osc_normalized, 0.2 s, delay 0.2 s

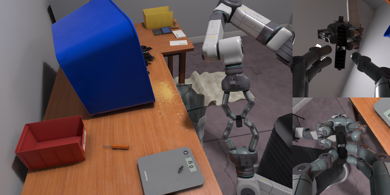R 441 -52 937, 0 56 -83, 87 -41 -28, 12, tips 0 -13 144, 12 16 146, -12 16 146. L 456 -18 927, 1 -59 81, 87 -40 -30, 34, tips 0 26 146, 12 -24 147, -12 -24 147. Camera 806 457 1512, -6 -76 -64, -99 15 -8

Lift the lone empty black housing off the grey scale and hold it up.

[0.006, 0.009, -0.003, 0.000, 0.000, 0.000, 0.99, 0.000, 0.000, 0.000, 0.000, 0.000, 0.000, 0.000, 0.000, 0.000, -0.003, 0.008, -0.001, 0.000, 0.000, 0.000, 0.46, 0.000, 0.000, 0.000, 0.000, 0.000, 0.000, 0.000, 0.000, 0.000]
